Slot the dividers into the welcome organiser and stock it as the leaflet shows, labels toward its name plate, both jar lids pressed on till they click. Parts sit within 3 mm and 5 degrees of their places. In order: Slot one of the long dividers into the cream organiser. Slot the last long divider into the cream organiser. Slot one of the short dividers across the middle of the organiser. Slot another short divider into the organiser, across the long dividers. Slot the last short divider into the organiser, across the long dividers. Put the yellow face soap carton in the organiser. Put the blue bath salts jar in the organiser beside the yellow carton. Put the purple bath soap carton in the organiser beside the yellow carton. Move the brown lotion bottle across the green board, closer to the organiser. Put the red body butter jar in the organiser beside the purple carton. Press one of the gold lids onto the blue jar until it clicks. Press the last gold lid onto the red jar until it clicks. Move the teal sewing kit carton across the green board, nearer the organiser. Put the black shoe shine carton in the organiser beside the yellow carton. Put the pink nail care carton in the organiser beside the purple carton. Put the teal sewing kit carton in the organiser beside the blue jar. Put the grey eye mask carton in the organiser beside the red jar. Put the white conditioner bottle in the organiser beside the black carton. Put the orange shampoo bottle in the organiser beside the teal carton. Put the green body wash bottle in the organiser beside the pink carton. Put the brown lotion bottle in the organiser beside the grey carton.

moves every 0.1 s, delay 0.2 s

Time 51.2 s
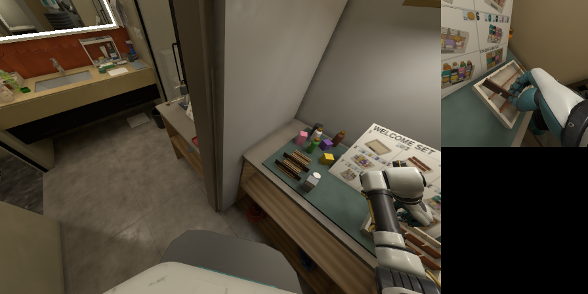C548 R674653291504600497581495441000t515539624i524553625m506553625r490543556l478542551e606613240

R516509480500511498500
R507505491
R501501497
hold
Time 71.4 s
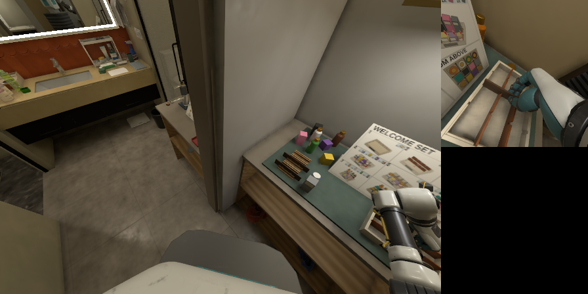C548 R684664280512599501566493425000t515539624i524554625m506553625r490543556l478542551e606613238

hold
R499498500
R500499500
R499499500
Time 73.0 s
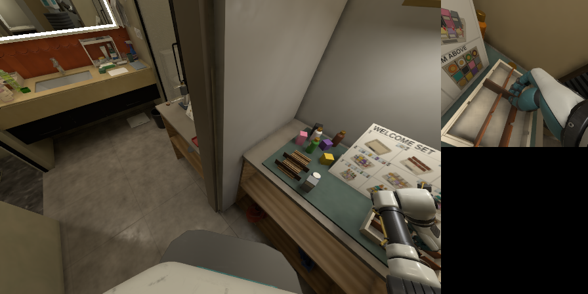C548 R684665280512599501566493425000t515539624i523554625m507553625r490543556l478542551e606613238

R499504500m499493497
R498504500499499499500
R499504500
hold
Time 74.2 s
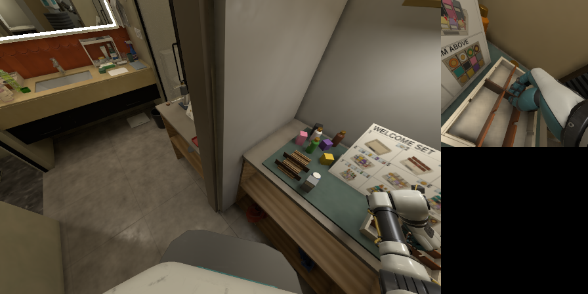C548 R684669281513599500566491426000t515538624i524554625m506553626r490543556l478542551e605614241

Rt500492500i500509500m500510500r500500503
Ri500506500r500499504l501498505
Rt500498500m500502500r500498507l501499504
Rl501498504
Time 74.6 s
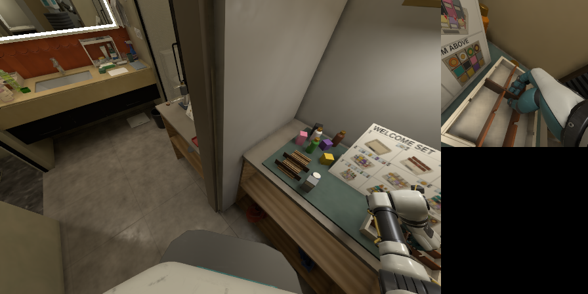C548 R684669280513599500566491426015t514532625i523562625m507562626r490542557l478541551e604614241

Rr500499505l501498503
Rr500500502l500499503
Rr500500502
hold
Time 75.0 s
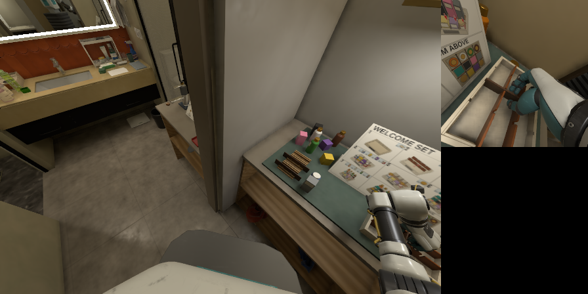C548 R684669280513599500566491426020t515529625i524564625m507565626r490540564l479538557e604614241

Rl500501501
R498494499
R499486499
R496478503500499500500
R487474512501496500500
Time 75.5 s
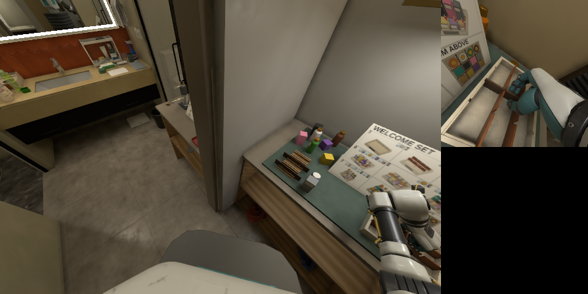C548 R684667280513599500566491426020t515529625i524564625m507565626r490540566l478539559e605614239

R477475523502493501500
R469478532503490501500
R464483537504488502500
R462485539503486502500
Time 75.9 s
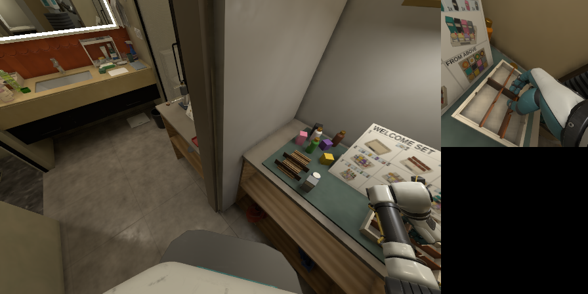C548 R678659287512599503571493430020t515530625i524564625m507565626r490540566l478539559e605614238

R461487540502483502500
R461487540501481502500
R460488540500480503500
R460488540499480503500
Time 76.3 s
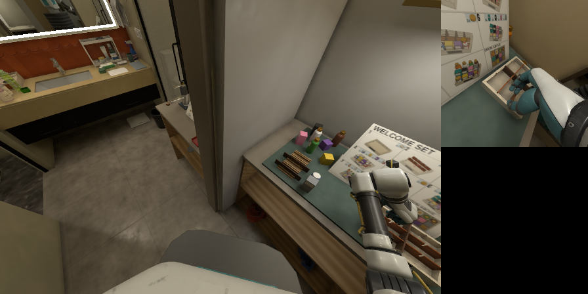C548 R661653304508599509586497449020t515530625i524564625m507565626r490540566l478539559e598620242

R460490540499479503500
R460490540499477502500
R460490539498477502500
R459492539498477502500
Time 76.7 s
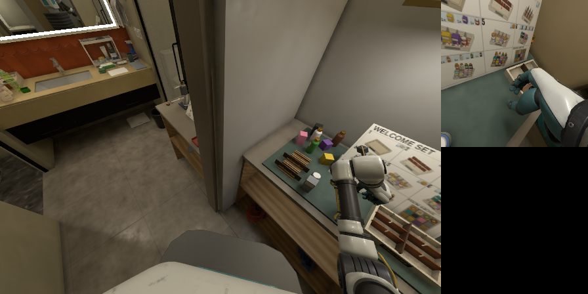C548 R645649320502600508597500476020t515530625i524564625m507565626r490540566l478539559e587624251

R458495539498477501500
R457499537498477500500
R456502536498477500500
R455505535498477500500
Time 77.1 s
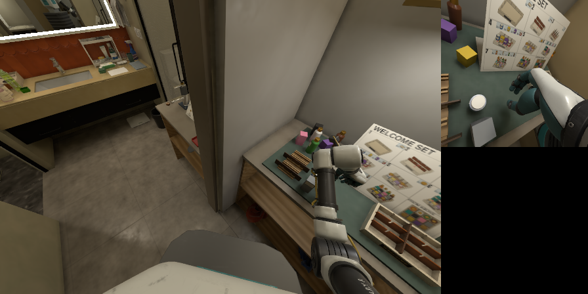C548 R631648333498600505600501504020t515530625i524564625m507565626r490540566l478539559e578625259

R456509533498477500500
R455514532499478499500
R455517530499478499500
R456520527500480499500
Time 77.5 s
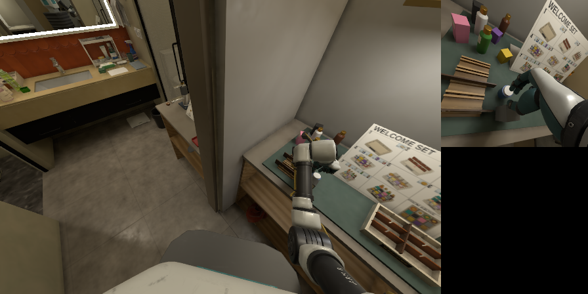C548 R614651347498600501594502535020t515530625i524564625m507565626r490540566l478539559e565626266

R461519524500482499500
R468517518500486499500
R479511512501490499500
R489505505501495499500
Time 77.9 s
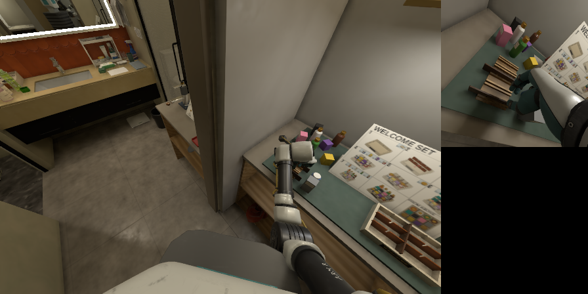C548 R598659358499600499581501559020t515530625i524564625m507564626r490540566l478539559e553626269

hold
hold
hold
R499506499
R499514499
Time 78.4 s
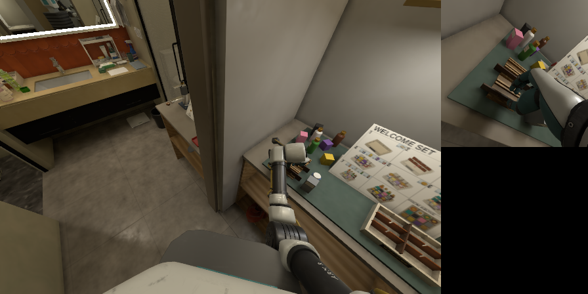C548 R594661360500600500577500564020t515530625i524564625m507564626r490540566l478539559e550626269

R499518499
R500515499
R500508499
hold
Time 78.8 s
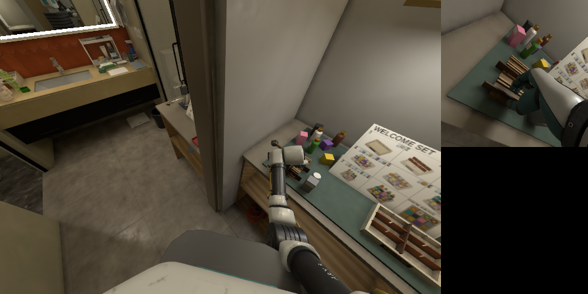C548 R594666360500600500577500564020t515530625i524564625m507564626r490540566l478539559e550626269

hold
hold
Rt500506500i500496501m500494500
hold
Rt500506500i500495500m500494500
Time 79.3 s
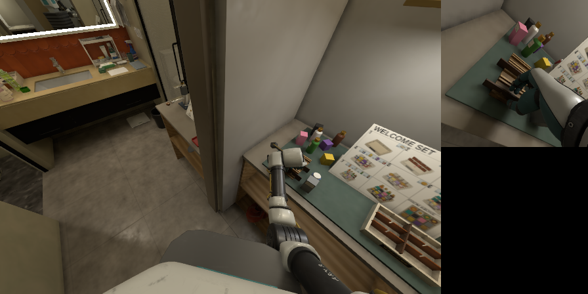C548 R594669360500600500577500564019t515530625i524564625m507564626r490540566l478539559e550626268

Rt500505500i500493500m500494500
Rt500505500i500493500m500494500
Rt500505500i500493500m500494500
Rt500501499i500497499m500498499
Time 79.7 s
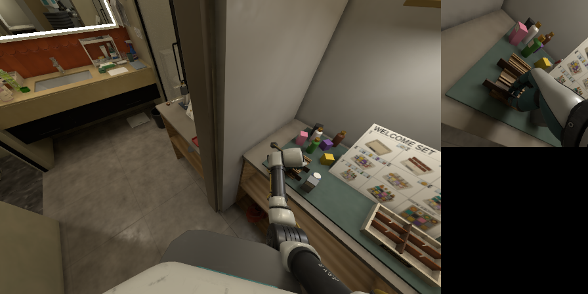C548 R594669360500600500577500564004t515537625i524557626m507556626r490540566l478539559e550626268

Rt501507497i499496498m499496497r500500499
Rt502513495i499495497m499495496r500500497l501500497
Rt502516494i498494497m499493496
Rr500500497
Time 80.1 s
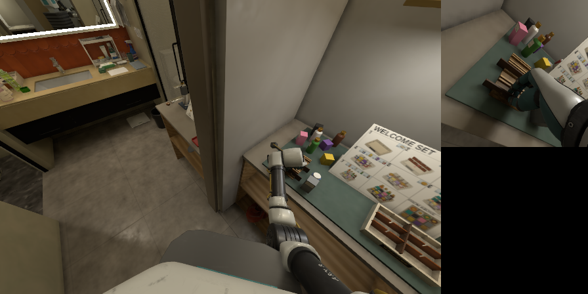C548 R594669360500600500577500564000t515538624i524553626m506554625r490540566l478539559e550626268

R499497499t502514495r500500497l501501498
R499491499i499493498r500500497l501501498
R499482500r500500497l500500498
R499470500r500500497l500500498
